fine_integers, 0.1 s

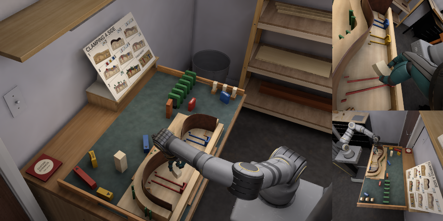R 436 82 103, 18 20 -96, -65 -71 -27, 11, tips 13 23 104, 12 57 105, 6 37 53. Base. Camera 158 732 1105, 32 -65 -69, -89 -45 1
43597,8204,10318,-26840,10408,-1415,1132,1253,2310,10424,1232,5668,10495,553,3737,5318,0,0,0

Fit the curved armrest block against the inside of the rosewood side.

45720,13178,14082,-26833,10423,-1400,0,1356,3764,10028,1436,4257,10092,554,3739,5309,-3,8,0
